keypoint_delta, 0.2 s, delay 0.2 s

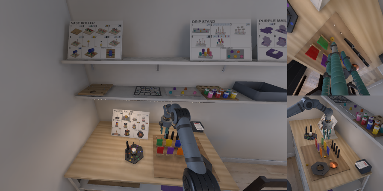R 202 761 645, 0 100 1, 5 -1 100, 44. Base. Camera 919, 0 47 89, 100 0 0

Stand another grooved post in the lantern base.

R540526521503501508503497508 B500500500
